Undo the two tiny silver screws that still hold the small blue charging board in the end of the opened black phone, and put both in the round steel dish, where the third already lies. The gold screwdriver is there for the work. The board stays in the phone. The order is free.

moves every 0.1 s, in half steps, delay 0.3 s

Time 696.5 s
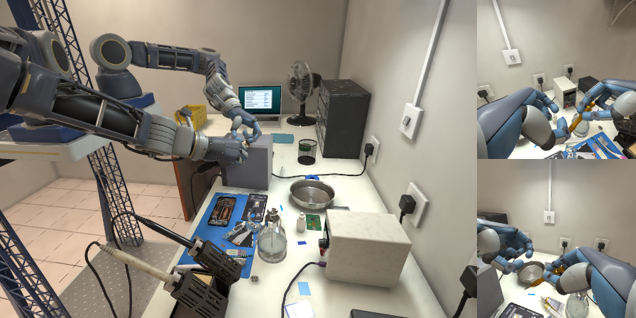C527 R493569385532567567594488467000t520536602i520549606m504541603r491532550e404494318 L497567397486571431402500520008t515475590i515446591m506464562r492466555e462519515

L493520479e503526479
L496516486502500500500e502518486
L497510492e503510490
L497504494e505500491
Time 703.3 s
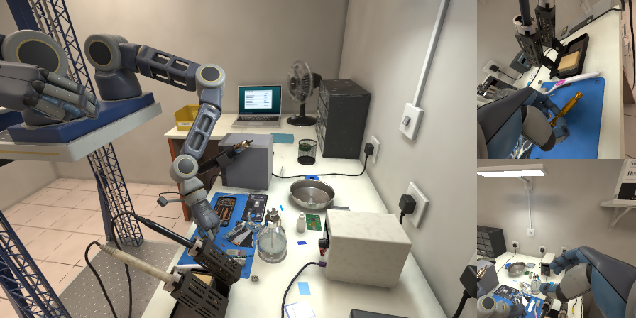C527 R439521331532567567594488467026t513520604i520559605m505559605r491533555e322484330 L467629371497600497432500574001t515473590i516456591m506463553r491464547e471533456

L498512500
L498514502e498500486
L500510502e500494484
L500506500e501494490
L498504500e499500496
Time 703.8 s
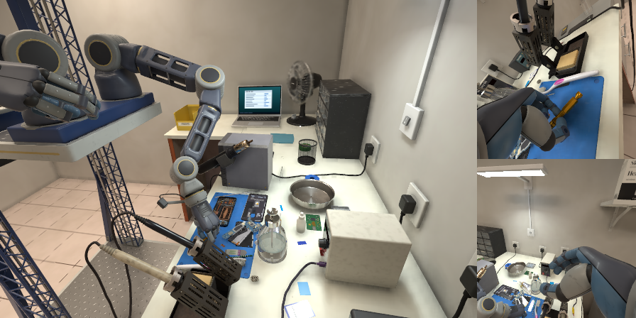C527 R440521332532567567594488467026t513520604i520559605m505559605r491533555e323484330 L467631371497600497432500574001t515473590i516456591m506463553r491464547e470534455

L498502502
hold
hold
hold
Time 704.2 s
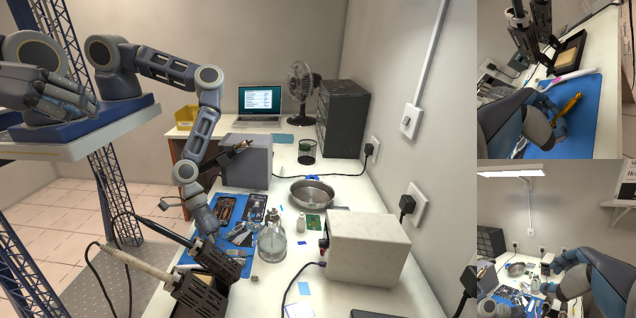C527 R440521332532567567594488467026t513520604i520559605m505559605r491533555e323484330 L467632371497600497432500574001t515473590i516456591m506463553r491464547e470534453

Lt501496499i501504498
Lt499500500i500501500
Lt500502500i500498500
Lt500504500i499496500
Lt500509500i499488499m500500502r500501502
Li498488499m500500505r500501504
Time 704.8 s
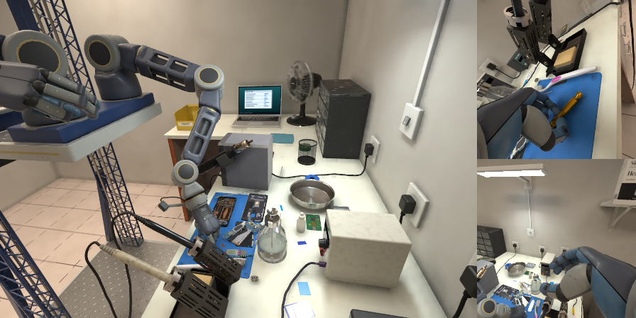C527 R440521331532567567594488467026t513520604i520559605m505559605r491533555e322484330 L467632371497600497432500574002t515473590i516455592m506463553r491464547e470534453

Lt500502500i499492499m500501506r500501504
Lt500497500i500498500m500501506r500501505
Lm500500505r500501504
Lr500501504
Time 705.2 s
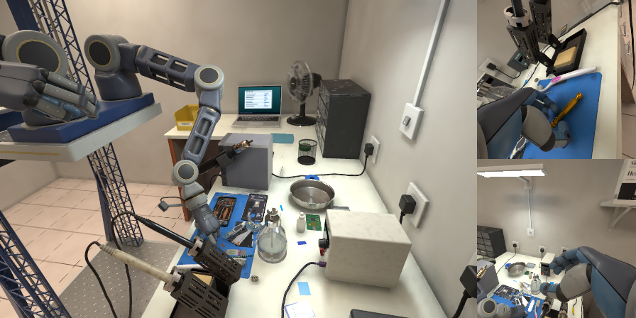C527 R440521332532567567594488467026t513520604i520559605m505559605r491533555e322484330 L467632371497600497432500574014t514481590i515445591m506463555r492465549e470534453

Lr500500502
hold
hold
L498486500
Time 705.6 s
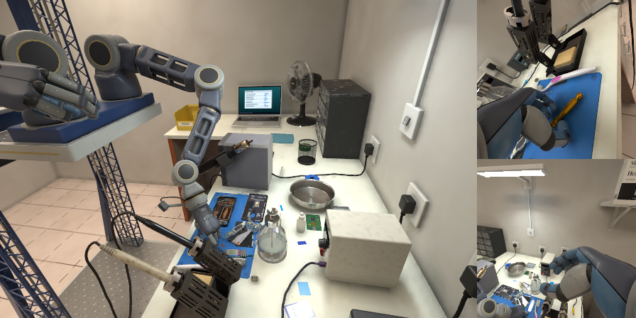C527 R440521332532567567594488467026t513520604i520559605m505559605r491533555e323484330 L467632371497600497432500574012t514478590i515443591m506463562r492466555e470534453

L498474500
L498458502
L497446505e514460510
L495430507e514452514
L493418509e517436518
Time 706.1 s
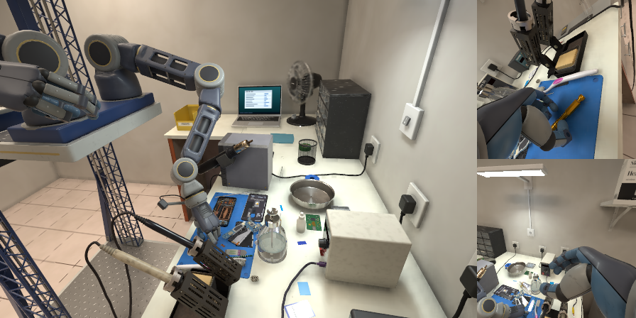C527 R440521332532567567594488467026t513520604i520559605m505559605r491533555e323484330 L467629371497600497432500574012t514478590i515443591m506463562r492466555e471529454

L492404511e516420516
L490394516e513416518
L486388518e509410523
L486390518e503410520
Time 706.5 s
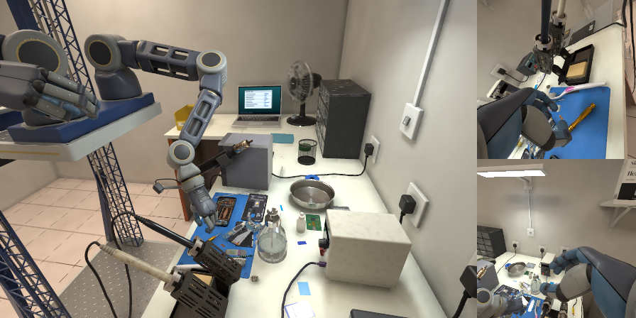C527 R440521331532567567594488467026t513520604i520559605m505559605r491533555e323484330 L466616372497600496432501574012t514478590i515443591m506463562r492466555e474521456

L486402518e499416520
L488418516e497426521
L492438513e494444515
L493456509e495460511
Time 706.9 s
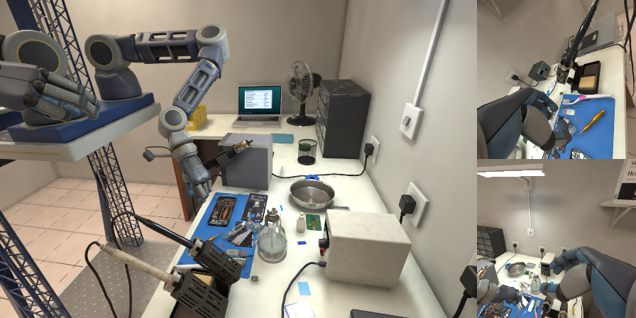C527 R440521332532567567594488467026t513520604i520559605m505559605r491533555e323484330 L464592376497600496432501574012t514478590i515443591m506463562r492466555e476502461

L495476505
hold
hold
hold
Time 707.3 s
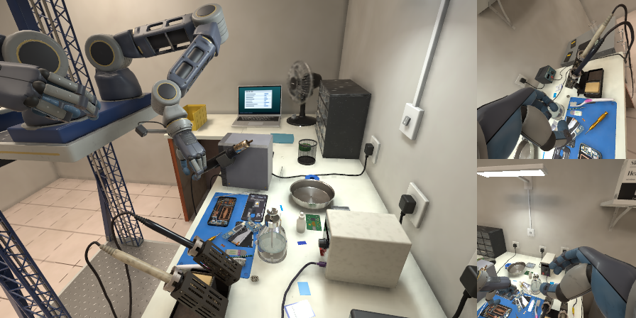C527 R440521332532567567594488467026t513520604i520559605m505559605r491533555e323483330 L462578378497600497432500574012t514478590i515443591m506463562r492466555e475488464

hold
hold
hold
hold
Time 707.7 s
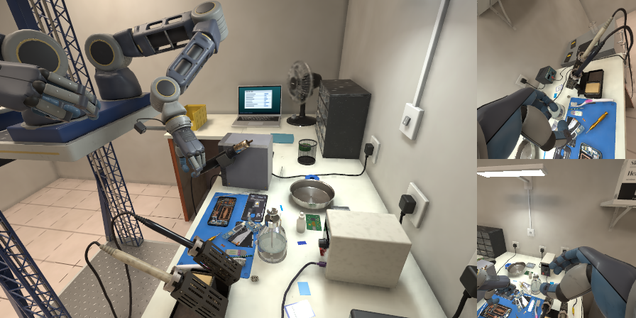C527 R440521332532567567594488467026t513520604i520559605m505559605r491533555e323483330 L462577378497600497432500574012t514478590i515443591m506463562r492466555e475488464

hold
hold
hold
hold
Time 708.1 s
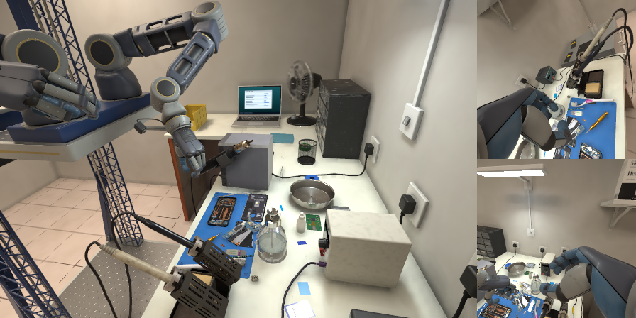C527 R440521332532567567594488467026t513520604i520559605m505559605r491533555e323483330 L462578378497600497432500574012t514478590i515443591m506463562r492466555e475488464

done
